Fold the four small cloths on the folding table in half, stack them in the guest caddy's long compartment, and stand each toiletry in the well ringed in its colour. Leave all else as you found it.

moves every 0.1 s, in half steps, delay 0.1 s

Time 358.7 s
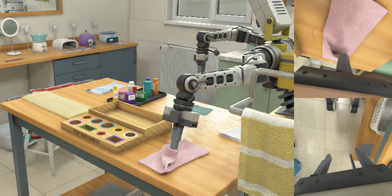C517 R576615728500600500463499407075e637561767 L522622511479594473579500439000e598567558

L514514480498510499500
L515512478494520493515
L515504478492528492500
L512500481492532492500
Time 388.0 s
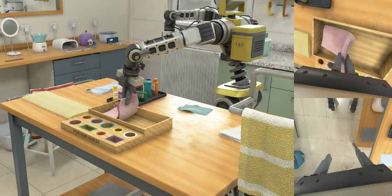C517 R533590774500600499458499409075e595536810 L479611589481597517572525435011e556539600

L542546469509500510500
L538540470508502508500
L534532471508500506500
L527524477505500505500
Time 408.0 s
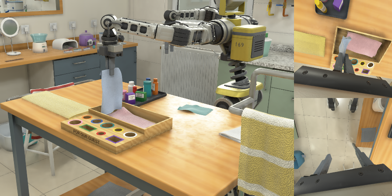C517 R533590774500600500458499409075e595536810 L461584609500600499574499432006e532542609

hold
hold
hold
hold
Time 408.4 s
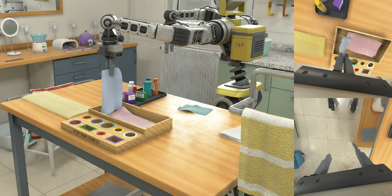C517 R533590774500600500458499409075e595536810 L461584609500600499574499432006e532542609

hold
L511520495
L526538489502500501500
L536546477506500507500
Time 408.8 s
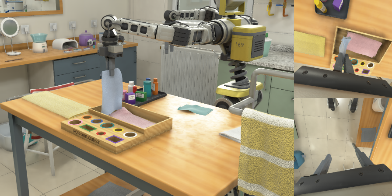C517 R533590774500600499458499409075e595536810 L462586609500600499574499432006e533542608

L541546465509500510500
L540546461511500510500
L535546465511500510500
L533544467509500510500
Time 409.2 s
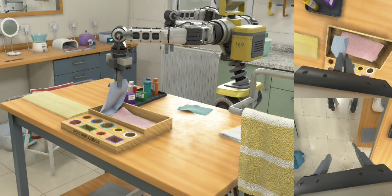C517 R533590774500600499458499409075e595536810 L470596602494600505573508433006e545542603

L532542470509500510500
L532542470509500510500e543524490
L530540470509500510500e539530491
L526538473509500510500
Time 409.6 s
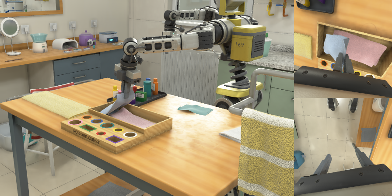C517 R533590774500600499458499409075e595536810 L477606595486598512572519433006e556546600

L527538475508500508500
L525536475508500508500
L523534476508500508500
L521532478506500507500
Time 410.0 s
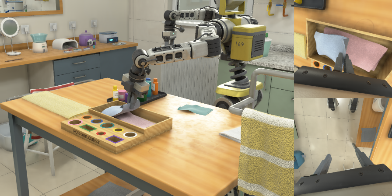C517 R533590774500600500458499409075e595536810 L483615589479596519571528435006e563552599

L520530481506498507500
L517528484506498507500
L515526484506500507500
L511522487505500505500
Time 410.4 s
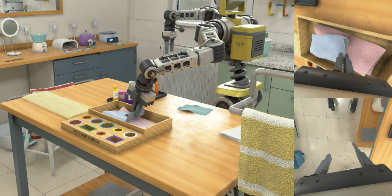C517 R533590774500600499458499409075e595536810 L487622585474594523569535437006e567557599

L508516492503500503500
L503510497
hold
L500500500
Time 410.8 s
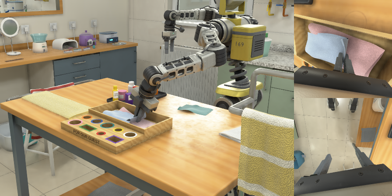C517 R533590774500600500458499409075e595536810 L489626583471592526568539438006e569560599

hold
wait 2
L503502497494500491516
L506504492486500483539
L510504489481500480500
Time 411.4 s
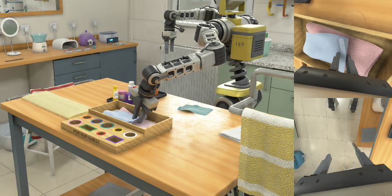C517 R533590774500600500458499409075e595536810 L490626582474593524569536437020e568559599

L516504488480500478523
L517502486480500476500
L517498486480500476517
L513496486483500481500
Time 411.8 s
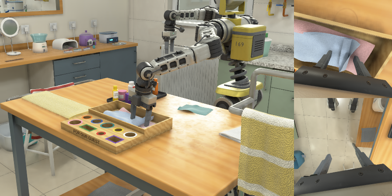C517 R533590774500600500458499409075e595536810 L493626579492599507573511433081e563552599

L510494489487500489500
L507496494494500493500
hold
L500502500500500500500
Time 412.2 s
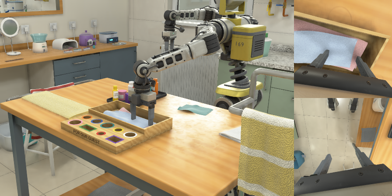C517 R533590774500600500458499409075e595536810 L495625578500600500574500433085e560548599

hold
hold
hold
L500486500
L500472500500500500497
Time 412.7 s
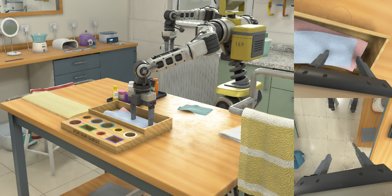C517 R533590774500600500458499409075e595536810 L495625578500600500574500433085e560548599

L500468500
L502468500500502500500
L500466500500514500500
L500464502500526500500
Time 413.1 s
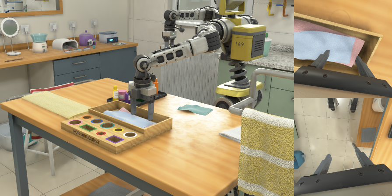C517 R533590774500600500458499409075e595536810 L495619578500600500573500432082e562546599

L499462506500534500500
L500462510500536500500
L502466516500536500497
L503468520500536500500
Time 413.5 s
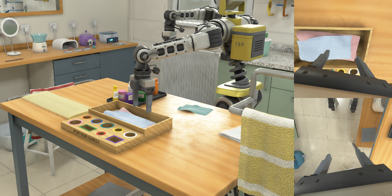C517 R533590774500600500458499409075e595536810 L495610579500600500555500417082e563543599

L502470526500536500500
L502474533500536500500
L501480537500536500500
L503484538501536498500
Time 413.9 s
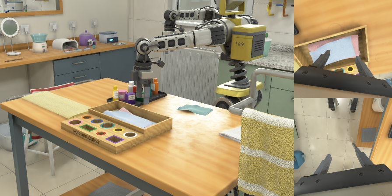C517 R533590774500600500458499409075e595536810 L495604585499600499530500405079e566540599

L503486538501536498500
L502488541500536500497e508504500
L502490541500534500500
L504492540500534500500
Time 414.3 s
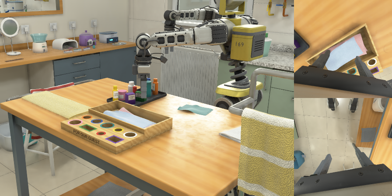C517 R533590774500600500458499409075e595536810 L496600594500600500502500400076e568539599

L504492540500536500500
L501492539500536500500
L501490539500536500500
L503490538500536500497
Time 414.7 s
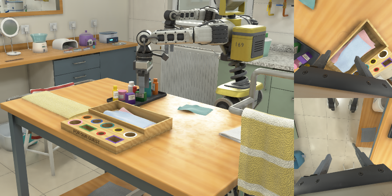C517 R533590774500600500458499409075e595536810 L497599602500600499475499403076e569539599

L503492536502536500500
L502494534502536500500
L500494535500536500500
L502492534500536500497
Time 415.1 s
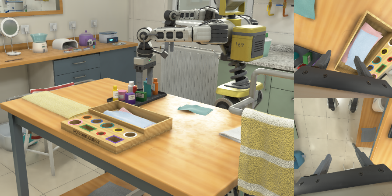C517 R533590774500600500458499409075e595536810 L497597611500600500449500414073e569538599

L502492533500534500500
L501494529500532500500e496506499
L502496516500520500500e494510499
Le498502500
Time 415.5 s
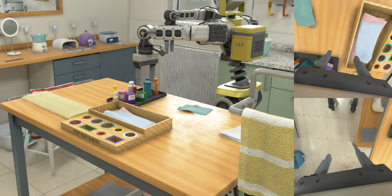C517 R533590774500600500458499409075e595536810 L498595617499600500430499429070e567539599

hold
hold
hold
B500500506
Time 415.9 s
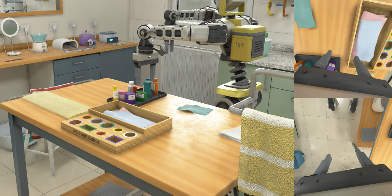C517 R533590774500600500458499409075e595536810 L498595618499600500426499433070e567539599

B499500518
B500500530
R500500498 B500500541
B500500551
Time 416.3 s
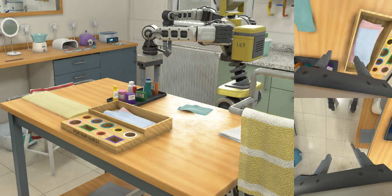C517 R528590768500600500464499407075e590536808 L504595611499600500431499428070e573539597

R500500498 L501502498 B500500560
B500500567
R500500498 B500500572
B500500574
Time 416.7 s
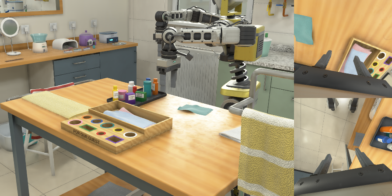C517 R518590750500600499483499402075e572536802 L524595591500600500446499416070e594539591

B500500574
B500500573
B500500570
B500500564
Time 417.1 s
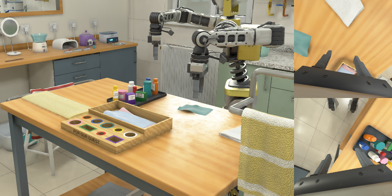C517 R510590726500600500506500400075e551536789 L553595573500600499467499406070e620539589

B500500556
B500500548
B500500537
R500500502 L498498500 B500500525
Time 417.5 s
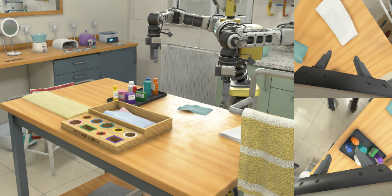C517 R508590708500600500522500402075e537536776 L576595564500600499483499402070e641539592

B500500513
R499500502 L497500503
hold
L500500500
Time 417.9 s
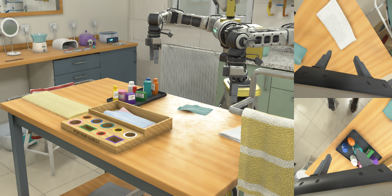C517 R508590705500600500525500403075e534536773 L580595563500600499486499401070e647539593

hold
hold
hold
L503512497502514500500
L505524495502528500500
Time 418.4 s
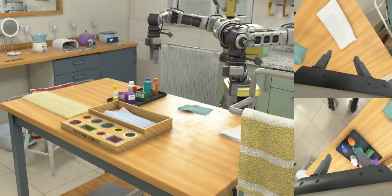C517 R508590705500600499525499403075e534536773 L580595563500600500484500401070e646539593

L506528492501532498500
L508530492503532497500
L508532492503532497500
L508534492502532500500
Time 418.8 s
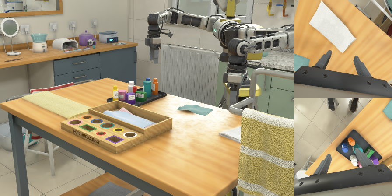C517 R508590705500600499525499403075e534536773 L582602561502600502461502408070e646540592

L506534492502532500500
L506534492503532497500
L507534494503532497500e492510494
L507534494501532498500e492514494
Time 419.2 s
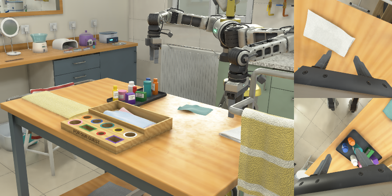C517 R508590705500600499525499403075e534536773 L584610560504600504439505421070e645541591

L505534495502532500500
L503532497504528499500
L503530497501516498500
L502526500
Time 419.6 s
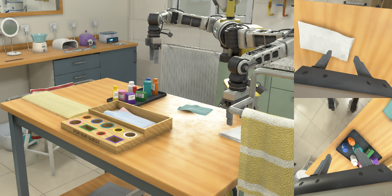C517 R508590705500600499525499403075e534536773 L585617559506600505423508436070e643544590

L498516500
hold
L500500500
hold
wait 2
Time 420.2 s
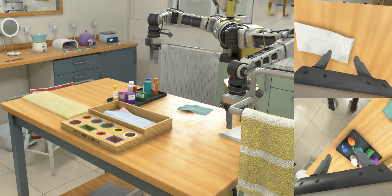C517 R508590705500600499525499403075e534536773 L585620559506600504423507437070e642544589

L500526500
L502552500
L502550500
L502536500e497516497
